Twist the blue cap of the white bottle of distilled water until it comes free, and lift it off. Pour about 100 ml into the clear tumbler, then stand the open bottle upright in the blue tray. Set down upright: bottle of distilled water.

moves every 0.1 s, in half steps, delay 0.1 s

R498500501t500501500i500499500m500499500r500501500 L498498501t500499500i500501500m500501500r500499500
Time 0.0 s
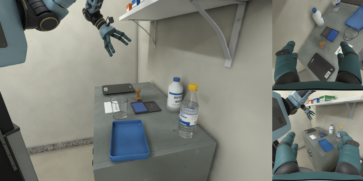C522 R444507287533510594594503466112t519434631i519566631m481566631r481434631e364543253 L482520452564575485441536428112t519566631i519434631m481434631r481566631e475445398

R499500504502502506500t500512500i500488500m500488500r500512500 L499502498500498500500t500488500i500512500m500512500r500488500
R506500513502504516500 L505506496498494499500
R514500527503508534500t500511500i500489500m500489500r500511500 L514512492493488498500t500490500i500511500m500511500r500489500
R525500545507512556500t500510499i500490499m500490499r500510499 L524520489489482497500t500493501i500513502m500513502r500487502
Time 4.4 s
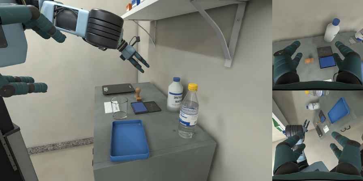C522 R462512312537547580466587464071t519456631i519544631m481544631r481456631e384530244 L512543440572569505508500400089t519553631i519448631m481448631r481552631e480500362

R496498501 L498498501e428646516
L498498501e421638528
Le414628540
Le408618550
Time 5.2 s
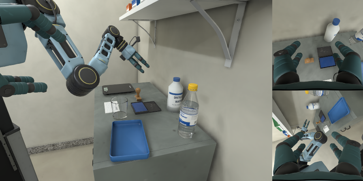C522 R462512312537547580466587464071t519456631i519544631m481544631r481456631e384530244 L512543440572569506508500400089t519553631i519448631m481448631r481552631e455541372

hold
hold
hold
hold
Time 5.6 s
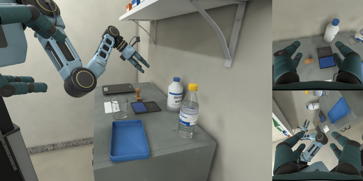C522 R462512312537547580466587464071t519456631i519544631m481544631r481456631e384530244 L513543440573569505507500400089t519553631i519448631m481448631r481552631e451544375

R502500506502506508500t500504500i500496500m500496500r500504500 L500502500501502496500
R508504512503512520500t500513500i500487500m500487500r500513500 L505508496500504492500
R517508524506524538500 L514520490499508488500
R527512536509536556500t500508499i500488499m500488499r500512499 L520530484499512482500
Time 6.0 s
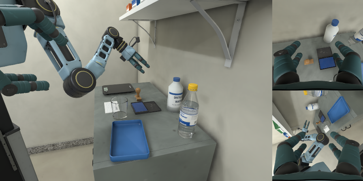C522 R464513314537549579457584468053t519466631i519535631m481535631r481465631e386529245 L514544439575566504505499400089t519553631i519448631m481448631r481552631e451544374

R537516550512552573500t500503500i500497500m500497500r500503500e562486529 L529542477497516474500
R546520562516566587500t500509499i500487498m500487498r500513498 L534550474498518469500
R550522569518576595500t500518496i500474493m500474493r500526493 L538554471497520466500
R553522571518582597500t500499501i500501501m500501501r500499501 L540558470498522463500
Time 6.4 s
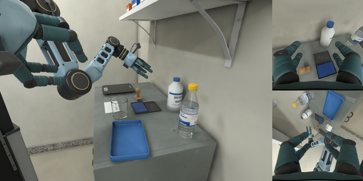C522 R470516321537558573423563489037t519473630i519527630m481527630r481473630e393527248 L519550435583556496497498400089t519553631i519448631m481448631r481552631e448545371

R553522572518588595500 L541558468498522463500
R555522572515592593500t500489502i500515503m500515503r500485503 L539556468498522463500
R555522572516598589500e575472585 L536552471497520468500
R555524572515600585500e569472593 L529546477496516472500
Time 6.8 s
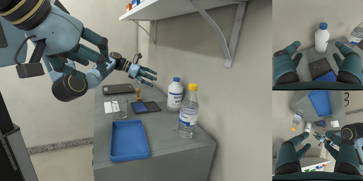C522 R480520333534572561409508542043t519470631i519529631m481529631r481471631e410522261 L527560430592536483482499402089t519553631i519448631m481448631r481552631e444546370

R553524572514604579500e563470599 L522534482498512478500
R551524571513604575500 L515522486498508484500
R545520564512598565500e547456587 L508512492499506490500
R538518556509586556500e540444564
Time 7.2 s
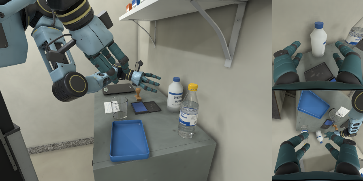C522 R489525344531582548450471582045t519469631i519530631m481530631r481470631e419516276 L530565427594527478477500403089t519553631i519448631m481448631r481552631e444547371

R528512540507568540500e531444537
R520508526505548526500e524450520
R510504514504530513500e515466508
Re507482504
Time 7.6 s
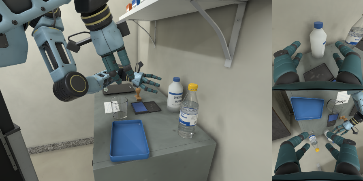C522 R494527350529586541482463591045t519469631i519530631m481530631r481470631e423510281 L530565427594526477476500403089t519553631i519448631m481448631r481552631e444547371

hold
hold
R498498499500500500500
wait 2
L507506496
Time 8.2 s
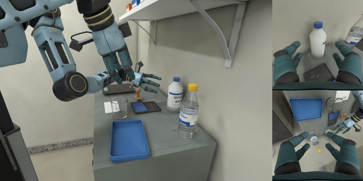C522 R494527350530587540487462591045t519469631i519530631m481530631r481470631e424507281 L530565427594526477476500403089t519553631i519448631m481448631r481552631e444547372

L519516493
L542534486
L561548481
L575556477
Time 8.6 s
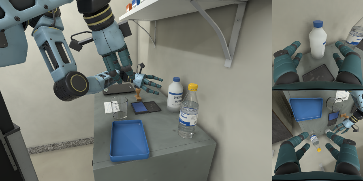C522 R494527350530587540486462591045t519469631i519530631m481530631r481470631e424507281 L533568426594526477476500403089t519553631i519448631m481448631r481552631e445547372

L581556478
L573546480
L562534483t500495500i500504500m500505500r500495500
L546522487
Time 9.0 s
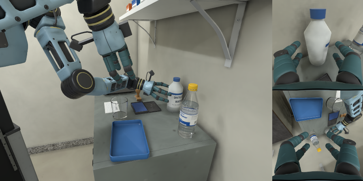C522 R494527350530587540486462591045t519469631i519530631m481530631r481470631e424507281 L546577423594525476476500403089t519553631i519448631m481448631r481552631e450546375

L530512490t500495500i500505500r500494500
L515506494t500495500i500505500m500504500r500494500
Lt500495500i500505500m500505500r500494500
Lt500495500i500505500r500494500
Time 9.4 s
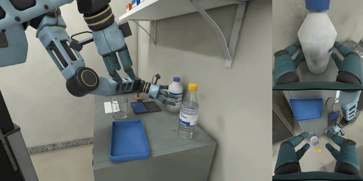C522 R494527350530587540486462591045t519469631i519530631m481530631r481470631e424507281 L553580421594526477476500403077t519546631i519453631m481453631r481546631e453544378

Lt500495500i500505500m500505500r500495500
Lt500495500i500505500m500505500r500495500
Lt500495500i500505500m500500499r500495500
Lt500495500i500499500m500499500r500499500
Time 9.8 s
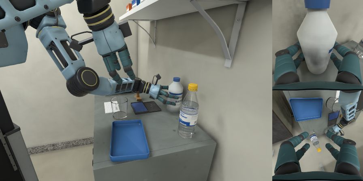C522 R494527350529587540486462591045t519469631i519530631m481530631r481470631e424507281 L553580421594526477476500403068t519541631i519457631m481456631r481542631e453544378

Lt500489499i500517499m500518499r500482499
Lt500478496i500536492m500537493r500465492
Lt500469492i500550483m500551484r500453483
L498496501i500547484m500549484
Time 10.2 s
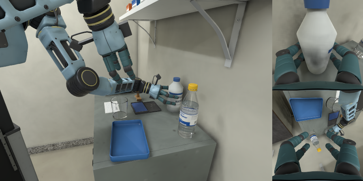C522 R494527350529587540486462591045t519469631i519530631m481530631r481470631e424507281 L553580421594526477476500403062t519538631i519459631m481458631r481539631e453544378

Lt500471492m500547484e478518518
Le449534541
L496496501e424544564
L496496499e417542583
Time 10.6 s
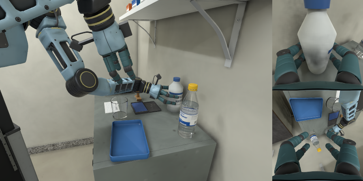C522 R494527350529587540486462591045t519469631i519530631m481530631r481470631e424508281 L553580421594526477476500403058t519536630i519462631m481460631r481538631e450547380

Le417534596
Le424522606
Le431510617
Le440496622
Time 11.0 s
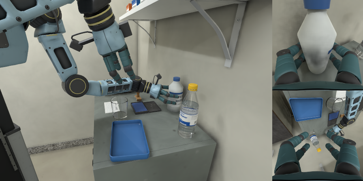C522 R494527350529587540486462591045t519469631i519530631m481530631r481470631e424508281 L553580421594526477476500403058t519536630i519462631m481460631r481537631e434553398

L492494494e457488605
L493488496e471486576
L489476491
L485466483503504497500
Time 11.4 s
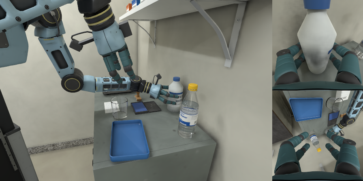C522 R494527350529587540486462591045t519469631i519530631m481530631r481470631e424508281 L553579421594526477476500403058t519536630i519462631m481460631r481537631e428552412

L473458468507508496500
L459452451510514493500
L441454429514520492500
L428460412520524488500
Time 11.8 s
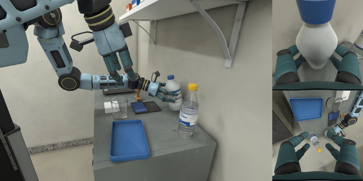C522 R494527350529587540486462591045t519469631i519530631m481530631r481470631e424508281 L550575417593525475473503404056t519535630i519463631m481461631r481537631e424552413

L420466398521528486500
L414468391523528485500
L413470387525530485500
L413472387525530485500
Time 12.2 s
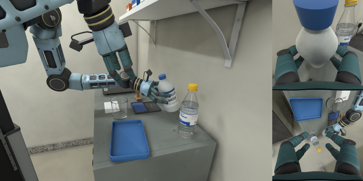C522 R494527350529587540486462591045t519469631i519530631m481530631r481470631e424508281 L538569402591523465461516409056t519535630i519463631m481461631r481537631e412552411

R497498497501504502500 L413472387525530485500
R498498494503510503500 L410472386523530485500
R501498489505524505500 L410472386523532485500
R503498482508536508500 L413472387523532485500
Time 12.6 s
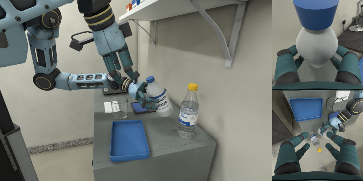C522 R494527350529587540489461592045t519469631i519530631m481530631r481470631e424507281 L525565384586522454450531419056t519535630i519463631m481461631r481537631e400550410

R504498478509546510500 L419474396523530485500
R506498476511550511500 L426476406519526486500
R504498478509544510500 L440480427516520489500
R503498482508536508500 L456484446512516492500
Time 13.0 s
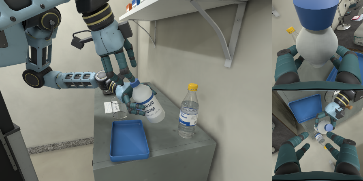C522 R496527347534586537511457590045t519469631i519530631m481530631r481470631e423509280 L512562367580522444441544433056t519535630i519463631m481461631r481537631e391546409

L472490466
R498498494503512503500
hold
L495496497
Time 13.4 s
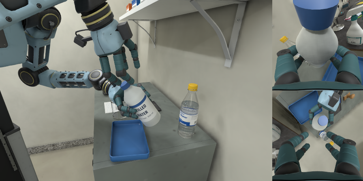C522 R497527345536586535526454585045t519469631i519530631m481530631r481470631e423509280 L506560360577522440438549439056t519535630i519463631m481461631r481537631e388545409

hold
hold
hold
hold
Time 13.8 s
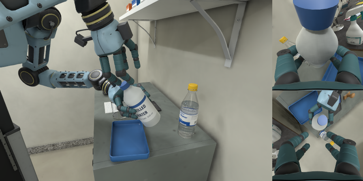C522 R497527345536587535527454585045t519469631i519530631m481530631r481470631e423509280 L506560360577522440438550439056t519535630i519463631m481461631r481537631e388545409

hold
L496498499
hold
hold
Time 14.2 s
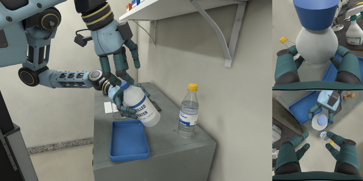C522 R497527345536587535527454585045t519469631i519530631m481530631r481470631e423509280 L506560360577522440438550439056t519535630i519463631m481461631r481537631e388545409

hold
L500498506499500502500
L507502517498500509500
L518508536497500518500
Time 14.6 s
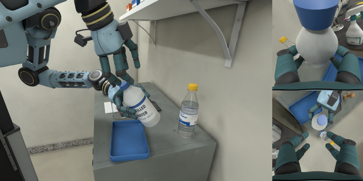C522 R497527345536587535527454585045t519469631i519530631m481530631r481470631e423509280 L506560360577523440438549439056t519535630i519463631m481461631r481537631e388545409

L529514554497500526500e541516514
L539522574495500535500
L547526589493500543500t500474494r500456484
L552528598492498548500
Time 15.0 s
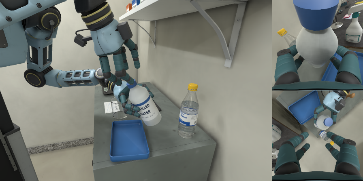C522 R497527345536587535527454585045t519469631i519530631m481530631r481470631e423509280 L510563367573531439432540439056t519535630i519463631m481461631r481537631e394547411

L555530603493498550500
L554530599492498548500
L550532592493498543500
L539532574495498535500
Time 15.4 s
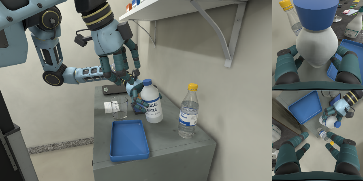C522 R497527345536587535527454585045t519469631i519530631m481530631r481470631e423509280 L519569383562547437424517438056t519535630i519463631m481461631r481537631e408548420

L530534556497498528500
L516532537498498517500
L507530519
L500522508
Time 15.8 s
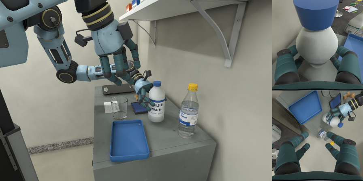C522 R497527345536587535527454585045t519469631i519530631m481530631r481470631e423509279 L525576393553555436422502437056t519535630i519463631m481461631r481537631e419546426

hold
L496506501
L496500499500500500500
hold
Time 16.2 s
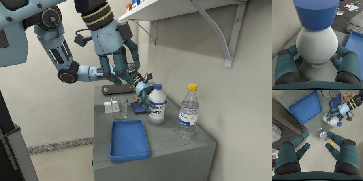C522 R497527345536587535527454585045t519469631i519530631m481530631r481470631e423509279 L526579394553556436422501437056t519535630i519463631m481461631r481537631e420547425

hold
L498496499t500480496i500534490m500535490r500465490
Lt500493500i500512499m500512499r500488499
Lt500501500i500499500m500499500r500501500
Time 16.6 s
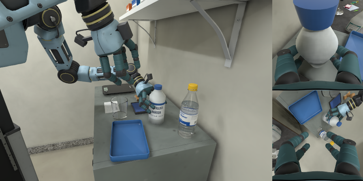C522 R497527345536587535527454585045t519469631i519530631m481530631r481470631e423509280 L526579394553556436422501437056t519535630i519463631m481461631r481537631e420547425

Lt500503500i500497500m500497500r500503500
Lt500504500i500496500m500496500r500504500
Lt500512500i500490500m500490500r500510500
Lt500513500i500489500m500489500r500511500
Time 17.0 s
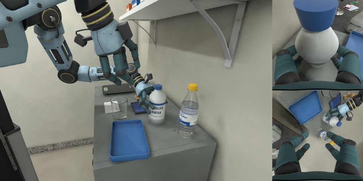C522 R497527345536587535527454585045t519469631i519530631m481530631r481470631e423509280 L526579394553556436422501437064t519539630i519459631m481457631r481541631e420547425

Lt500508500i500494500m500494500r500506500
Lt500501501i500499500m500501500
Lm500503500r500499500
hold
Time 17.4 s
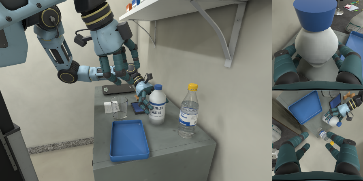C522 R497527345536587535527454585045t519469631i519530631m481530631r481470631e423509280 L526579394553556436422501437083t519550631i519451631m481449631r481549631e420547425

L496500501495500497500
L496500501489500491500
L496502501478500481500
L498506501468500474500
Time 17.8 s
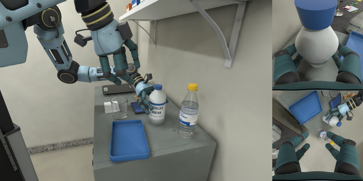C522 R497527345536587535527454585045t519469631i519530631m481530631r481470631e423509280 L526579394553554435422500437081t519548632i519451631m481451631r481549631e420547425

L498506501462500469500
L498506501460500468500t500496500i500504500m500505500r500495500
L498504501467498472500
L498504499473498478500i500504500r500495500
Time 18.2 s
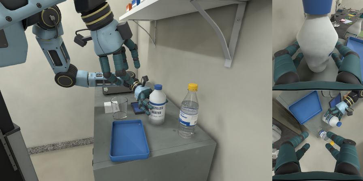C522 R497527345536587535527454585045t519469631i519530631m481530631r481470631e423509280 L526580394559532426422500437079t519548632i519452631m481452631r481548631e419550418

Lt500496500i500504500m500505500r500495500
Lt500496500i500504500m500505500r500495500
Li500504500r500495500
Lt500496500i500505500m500499500r500499500
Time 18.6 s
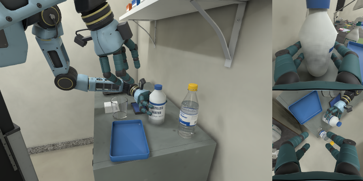C522 R497527345536587535527454585045t519469631i519530631m481530631r481470631e423509280 L526580394562518424423500437070t519542632i519457631m481457631r481543631e420552414

Lt500496500
Lt500495500i500509500m500510500r500490500
Lt500483498i500527496m500529496r500471496
Lt500472493i500544487m500545487r500455487
Lt500469491i500547483m500547484r500452483
Lt500471492i500545484
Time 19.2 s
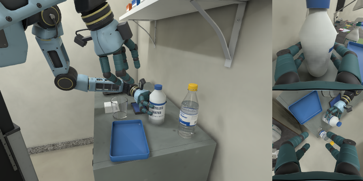C522 R497527345536587535527454585045t519469631i519530631m481530631r481470631e423509280 L526580394562517424423500437060t519538631i519461631m481460631r481539631e421552414

hold
Lr500455484
hold
hold
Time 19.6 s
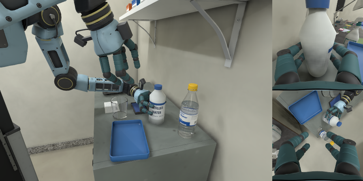C522 R497527345536587535527454585045t519469631i519530631m481530631r481470631e423509280 L526580394562518424423500437058t519536630i519462631m481461631r481538631e420552414

L498492501
L496482499
L492466492501500498500
L487448483504500493500
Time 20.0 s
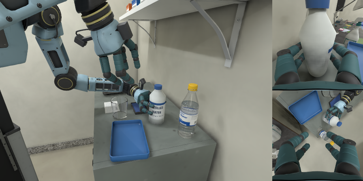C522 R497527345536587535527454585045t519469631i519530631m481530631r481470631e423509280 L526580394562518424423500437058t519536630i519462631m481461631r481538631e420552414

L476434465509498487500
L466420445516496481500
L451418422522496475500
L442422404527494470500
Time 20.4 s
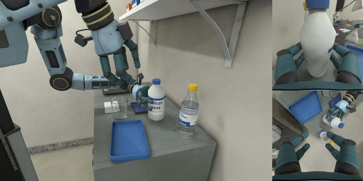C522 R497527345536587535527455585045t519469631i519530631m481530631r481470631e423509280 L523569389565518426424509436058t519536630i519462631m481461631r481538631e411552412

L435438393530494465500
L432452388529492463500
L435470393528494465500
R496498499500502500500 L443484406524494468500e429478461
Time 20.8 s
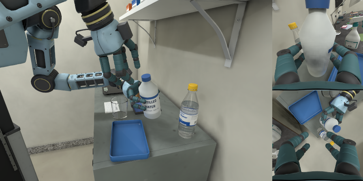C522 R497527345536587535527454585045t519469631i519530631m481530631r481470631e423509280 L514561374570518431429530436058t519536630i519462631m481461631r481538631e399551404

L457494427520496476500e449478487
L467498449514498482500e466484505
R496500501500502500500 L479500470e483490507
L488500487503500495500
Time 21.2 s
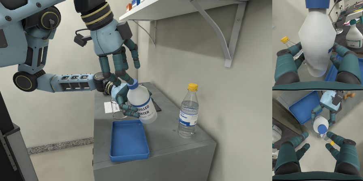C522 R497527344536587535528455585045t519469631i519530631m481530631r481470631e423509280 L507560361575515436437548438058t519536630i519462631m481461631r481538631e389547400

hold
hold
hold
hold
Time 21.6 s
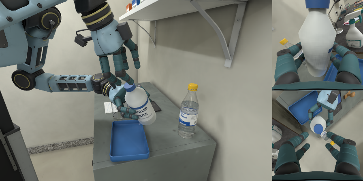C522 R497527345536587534528455584045t519469631i519530631m481530631r481470631e423509280 L506560360575515436438550439058t519536630i519462631m481461631r481538631e388546400

R499504502502504501500
R502512506505512503500
R505526511508522508500
R510538514511530509500t500505500i500495500m500495500r500505500
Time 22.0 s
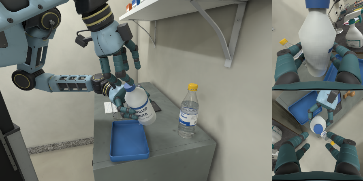C522 R497527345536587535531454583045t519469631i519530631m481530631r481470631e423510280 L506560360575515436438550439058t519536630i519462631m481461631r481538631e388546400

R513544515509530510500
R513542515508524508500
R508534512t500505500i500495500m500495500r500505500
R504524507t500505500i500495500m500495500r500505500
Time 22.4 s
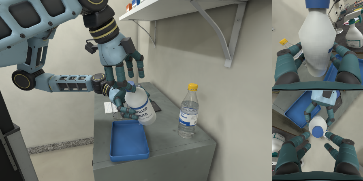C522 R499534347537587533545452575037t519474631i519527631m481527631r481473631e423512284 L506560360575515436438550439058t519536630i519462631m481461631r481538631e388546400

R501512504i500495500m500495500r500505500
Rt500502500i500495500m500495500r500505500
Rt500499500i500501500m500495500r500505500
Ri500501500m500495500r500505500
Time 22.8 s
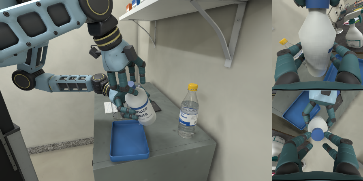C522 R500537348536587534548451573030t519477631i519523631m481521631r481479631e422513285 L506560360575515436438550439058t519536630i519462631m481461631r481538631e388546400

Rm500495500r500505500
Rm500495500r500505500
Rm500495500r500505500
Rm500495500r500505500
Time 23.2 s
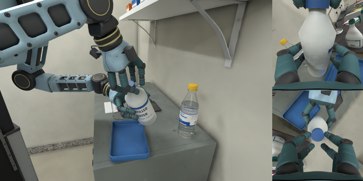C522 R501537349537587534548451573032t519476631i519524631m481516631r481484631e422513285 L506560360575515436438550439058t519536630i519462631m481461631r481538631e388546400

Rm500495500r500505500
Rm500495500r500505500
Rm500495500r500505500
Rm500495500r500505500
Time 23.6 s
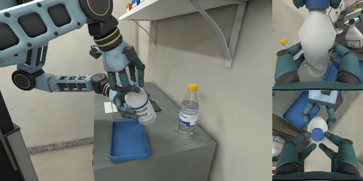C522 R501537349537587534548451573032t519476631i519524631m481510631r481490631e422513285 L506560360575515436438550439058t519536630i519462631m481461631r481538631e388546400

Rm500495500r500505500
Rt500511497i500483495m500486493r500514493
R496498499499498498500t500522491i500467485m500472481r500528481
R496498501494484493500t500529486i500457475m500463469r500537469
R499496502486466485500i500459475
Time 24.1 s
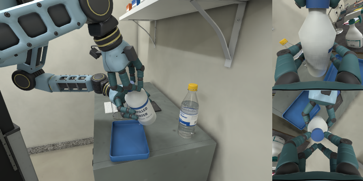C522 R501537349537587534548451573027t519478630i519521631m481505630r481495630e422513285 L506560360575515436438550439058t519536630i519462631m481461631r481538631e388546400

R500492506475440476500i500459475
R499490511464418468500
R496490516456396460500
R493490519450382454500 L496498499502502499500
